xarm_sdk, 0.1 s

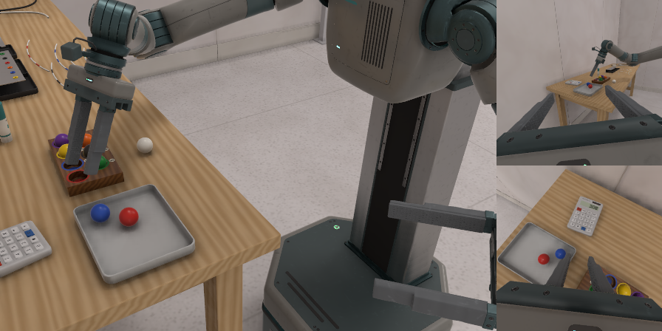R 726 -61 96, 43 18 -89, 37 -93 -1, 43. L 471 442 171, 62 -78 -7, -78 -62 8, 128. Camera 868 734 608, -44 -70 -57, -85 53 1
right.set_servo_cartesian([726.2, -61.3, 95.8, -179.6, -27.6, 21.4])
right.set_gripper_position(288)
left.set_servo_cartesian([470.6, 441.8, 171.5, 130.1, -83.8, -1.7])
left.set_gripper_position(850)

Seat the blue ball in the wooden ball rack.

right.set_servo_cartesian([727.9, -7.6, 80.7, -180.1, -27.9, 20.6])
left.set_servo_cartesian([470.6, 441.9, 171.4, 130.6, -83.8, -2.1])
